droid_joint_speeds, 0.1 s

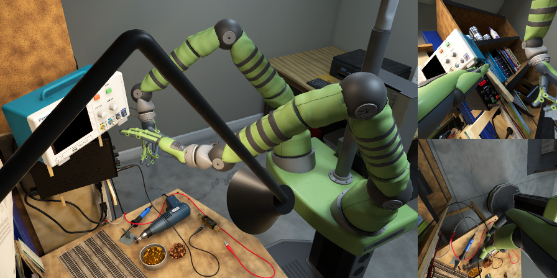R joints -3 28 -29 97 26 64 107, 629 -323 1055, 49 71 -50, -62 -11 -77, 4, tips 17 27 146, 15 59 144, 6 32 80. L joints -34 33 -7 111 -28 -31 7, 649 -154 1174, 46 -49 -74, -51 55 -67, 31, tips 63 -122 85, 27 -162 112, 4 -174 119. Torso joints 518. Camera 871 675 1848, -37 -73 -57, -89 45 0

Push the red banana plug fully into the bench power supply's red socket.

[0.20, 0.25, 0.02, -0.21, 0.29, 0.34, 0.28, 0.94, 0.000, 0.000, 0.000, 0.000, 0.000, 0.000, -0.002, 0.011, 0.002, 0.00, 0.00, 0.00, 0.00, 0.00, 0.00, 0.00, 0.73, 0.000, 0.000, 0.000, 0.000, 0.000, 0.000, 0.000, 0.000, 0.000, 0.000]
